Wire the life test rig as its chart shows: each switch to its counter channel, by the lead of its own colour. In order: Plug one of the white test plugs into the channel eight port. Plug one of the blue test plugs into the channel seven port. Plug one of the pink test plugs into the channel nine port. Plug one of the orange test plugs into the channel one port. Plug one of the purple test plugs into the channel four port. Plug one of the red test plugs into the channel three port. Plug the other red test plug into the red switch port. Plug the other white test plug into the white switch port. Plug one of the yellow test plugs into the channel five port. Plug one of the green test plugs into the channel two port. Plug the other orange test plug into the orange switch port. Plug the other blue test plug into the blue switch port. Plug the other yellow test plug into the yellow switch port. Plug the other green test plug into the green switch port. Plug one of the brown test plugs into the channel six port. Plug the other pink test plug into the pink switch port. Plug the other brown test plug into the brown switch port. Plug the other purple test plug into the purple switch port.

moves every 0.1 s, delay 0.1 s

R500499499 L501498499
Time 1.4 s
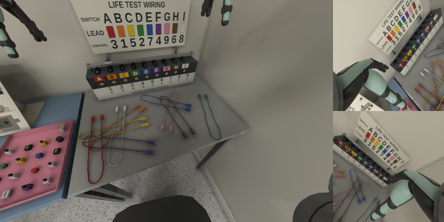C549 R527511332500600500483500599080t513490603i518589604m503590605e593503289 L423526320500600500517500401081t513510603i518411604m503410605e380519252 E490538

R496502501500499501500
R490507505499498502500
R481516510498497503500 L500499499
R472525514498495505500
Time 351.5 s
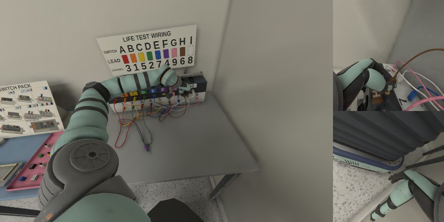C543 R554741177519588456478547585080t513490603i518589604m503590605e537624157 L517598385497591542400500491002t513471605i513450605m506463554e428554338 E541537

L499497503497500500500
L499497503497500500500i501508498
L500498502498500500500
L500498502499500500500
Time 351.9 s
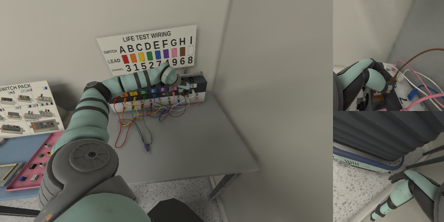C543 R554741177519588456478547585080t513490603i518589604m503590605e537624157 L516597386496592538400500491002t513471605i513450605m506463554e429554338 E541537

L500498503
L500498503
L499499502
L499498501
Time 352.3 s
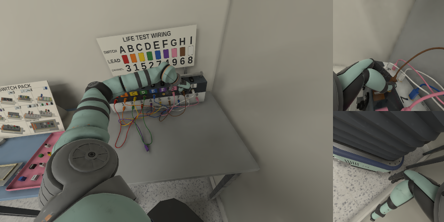C543 R554741177519588456478547585080t513490603i518589604m503590605e537624157 L516597388496593537400500491002t513471605i513451605m506463554e430555339 E541537

Lt500492497i501508497m500500499
Lt501490496i502510496
Lt501488496i502512496
Lt502483494i503516494
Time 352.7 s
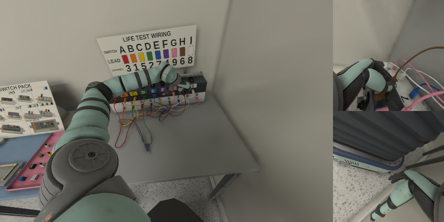C543 R554741177519588456478547585080t513490603i518589604m503590605e537624157 L516597388496593537400500491001t513471604i513451605m506463553e430555339 E541537

L499498500t503474488i505525487m500500501
L498498501501499500500t504468482i506531480
L498498503t503471485i505528483
L498499506t504468482i506531481m500500499
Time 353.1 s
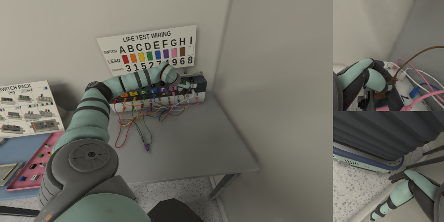C543 R554741177519588456478547585080t513490603i518589604m503590605e537624157 L516597389496592538400500490000t513470604i514452605m506463553e429555339 E541537

L497500509
L497500510
L496500511
L495500512
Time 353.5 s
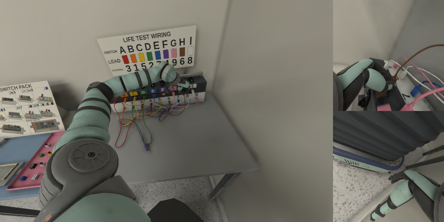C543 R554742178518588456478547585080t513490603i518589604m503590605e537624158 L516597391496593538400500491000t515469604i514452605m506463552e430555340 E541537

L495501512
L496501510
L498500506
L499499503
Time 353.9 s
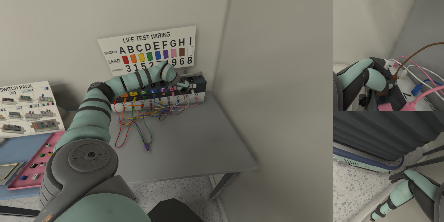C543 R554742178518588457478547586080t513490603i518589604m503590605e537624158 L516597393496593538400500491000t517469604i514451605m506463552e431556341 E541537

L499499503
L499499504
hold
hold
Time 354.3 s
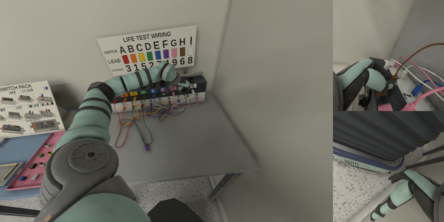C543 R554742177518588456478547585080t513490603i518589604m503590605e537624158 L516597392496593538400500491000t517469604i514451605m506463552e431556340 E541537

L498499501t499474487i504526486
L499499499t499482493i503518492
Lt500494498i501507498
L498498500t501500500i501500500
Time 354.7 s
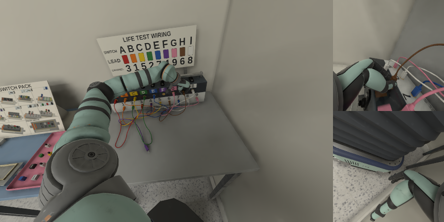C543 R554741177518588456478547585080t513490603i518589604m503590605e537624157 L516597391496592538400500491000t516470604i513451605m506463552e431555339 E541537

Lt501501500i501499500
L499498500t500501500i500499500
Lt500502499i500499499
Lt499505500i500496500m500500502
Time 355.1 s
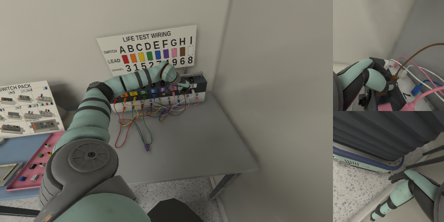C543 R554741177519588456478547585080t513490603i518589604m503590605e537624157 L516597391496592538400500490004t517472604i514448606m506463552e430555339 E541537

Lt497505500i499495500m500500505
L500498498i499497500
L500499495500501500500t497501500m500500505
L500500492500502500500m500499503
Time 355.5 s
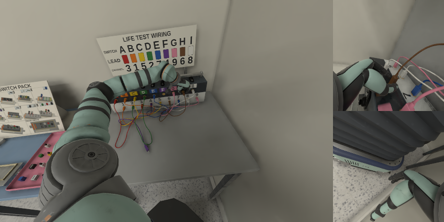C543 R554741177519588456478547585080t513490603i518589604m503590605e537624157 L516597390496592538400500491010t515476604i513444605m506463557e430555339 E541537

L500500493m500500502
Lt499500500m500500502
hold
Lt500498500i500502500m500501503
Lt500496500i500504500
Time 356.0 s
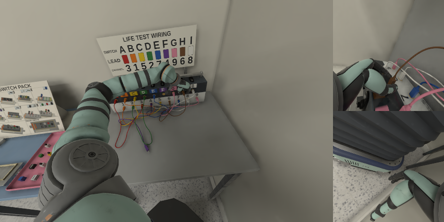C543 R554741177519588456478547585080t513490603i518589604m503590605e537624157 L516598389497592538400500492010t513476604i513444605m506463560e430555339 E541537

Li500504500
Lt499496500i500504500
Lt499497500i500504500
Lt500497500i501505500
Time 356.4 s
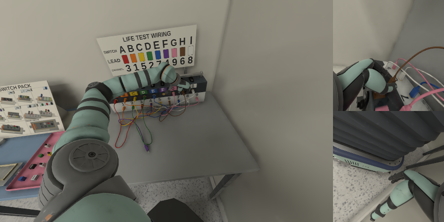C543 R554741177519588456478547585080t513490603i518589604m503590605e537624157 L516598389497592538400500492004t513472604i513448605m506464562e430555339 E541537

Lt500501500i500501500
Lt501496498i501505498m500500499
Lt501492497i501508497m500500497
Lt501489496i502510496
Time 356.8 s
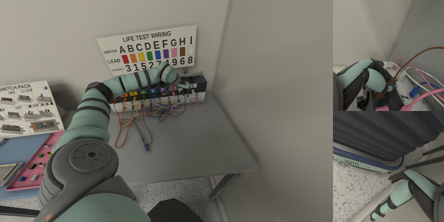C543 R554741177519588456478547585080t513490603i518589604m503590605e537624157 L516597389497592538400500492003t513472604i513450606m506464562e429555339 E541537

Lt501490497m500500497
Lm500500497
Li501509497
Lm500500497
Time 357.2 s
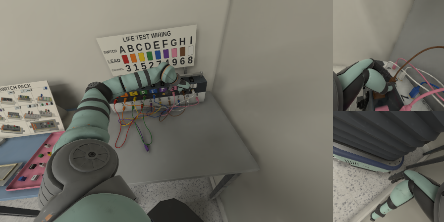C543 R554741177519588456478547585080t513490603i518589604m503590605e537624157 L516598389497592538400500492001t513470604i514451605m506464558e430555339 E541537

hold
Lt501488496i502513495m500500497
L500498499500498500500t503476489i505524488m500499498
L500498500501496500500t505466480i508534478
L499498503t505465479i508534477m500499499
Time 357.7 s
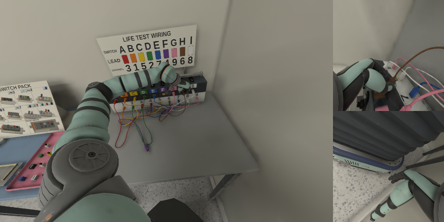C543 R554741177519588456478547585080t513490603i518589604m503590605e537624157 L516598389496592538400500490000t513470603i513451605m506463554e430555339 E541537

L498498505
L497499506500499500500m500500499
L497500508
L496500510
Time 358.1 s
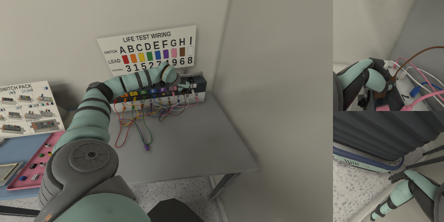C543 R554742178518588456478547585080t513490603i518589604m503590605e537624158 L516597390495592538401500488000t514469603i514451605m506462553e430555340 E541537

L496500511
L496501509
L497500506
L498499504
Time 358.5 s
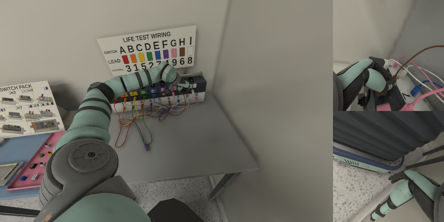C543 R554742178518588456478547585080t513490603i518589604m503590605e537624158 L516598392495592538401500489000t515469603i514451605m506462553e430556340 E541537

L499499502
L499498502
L499498502
hold
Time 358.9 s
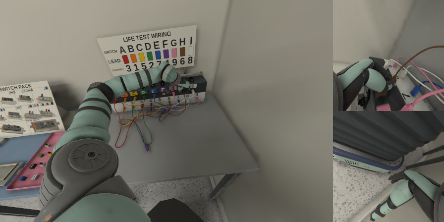C543 R554741177518588456478547585080t513490603i518589604m503590605e537624157 L516597391495592538401500488000t514469603i514451605m506462553e431556340 E541537

hold
L499498499
L500498497
L500498497
Lt504473487i505527485
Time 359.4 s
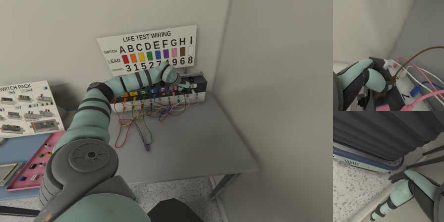C543 R554741177519588456478547585080t513490603i518589604m503590605e537624157 L516598390495592538401500488000t513469603i514451605m506462553e430555339 E541537

Lt502490497i502510497
L500497498t500501500i500499500
hold
Lt500501499i499499499
Lt501502500i500499500
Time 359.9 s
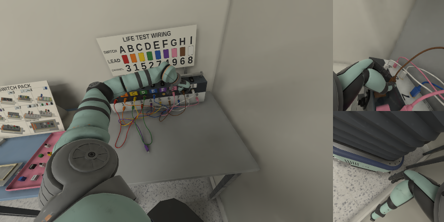C543 R554741177519588456478547585080t513490603i518589604m503590605e537624157 L516597390495592538401500488003t513471604i514449605m506462553e430555339 E541537

Lt501506500i500495500m500500501
Lt501507500i500494500m500501504
Lt500505501i500496500m500500505
Li499499500m499500505
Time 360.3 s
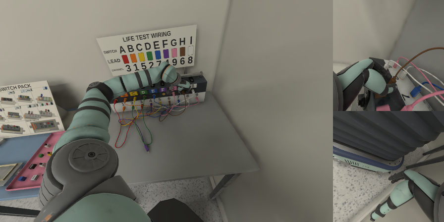C543 R554741177519588456478547585080t513490603i518589604m503590605e537624157 L516597390495592538401500488009t513476604i513445605m506463554e430555339 E541537

L499497498m499500505
L499490493500501500500m500501503
L498483487500503500500m500500503
L494485483500509500500
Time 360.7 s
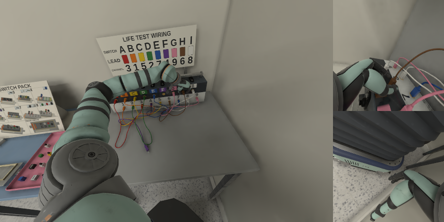C543 R554741177519588456478547585080t513490603i518589604m503590605e537624157 L516596389495592538401500488012t513478605i513443605m505464560e429554339 E541537

L489493481500515500500e484489493
L487499481500518500500
L486502482500519500500
L486504483499519500500
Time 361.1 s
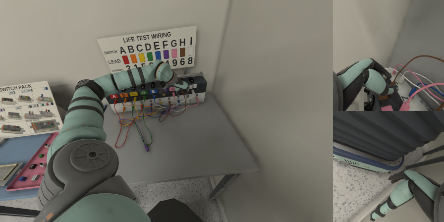C543 R554742177519588456478547585080t513490603i518589604m503590605e538624158 L512593382503592539400500508012t513478605i513443605m505463562e423551336 E541537

L487503484499518500500
L487503484500518500500
L486503483500519500500
L486503483500519500500
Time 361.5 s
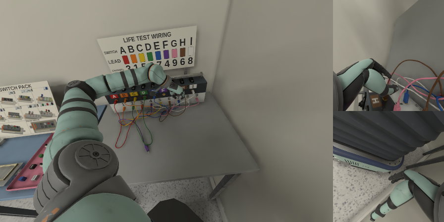C543 R554742177519588456478547585080t513490603i518589604m503590605e538624157 L507595375513592537406500535012t513478605i513444605m505463562e417549333 E541537

L487502484500519500500
L487502484500518501500
L487503483499518500500
L487503483499519500500
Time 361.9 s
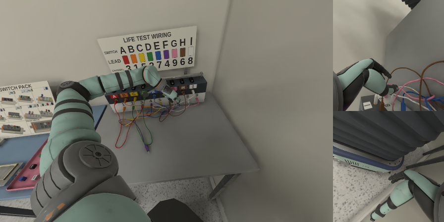C543 R554742177519588456478547585080t513490603i518589604m503590605e538624157 L501597368523592532420499559012t513478605i513444605m505463562e414548331 E541537

L487503484500519500500
L486503484500518500500
L486503484500518501500
L487503484500518501500
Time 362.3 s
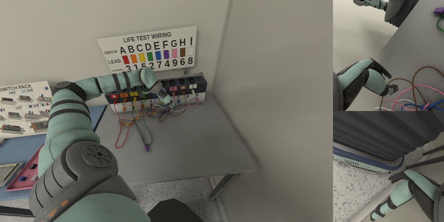C543 R554742177519588456478547585080t513490603i518589604m503590605e538624157 L496599361531592524439500579012t513478605i513444605m505463562e411547329 E541537

L488503484499518501500
L487502484499518500500
L487502484500518500500
L487503483500518501500
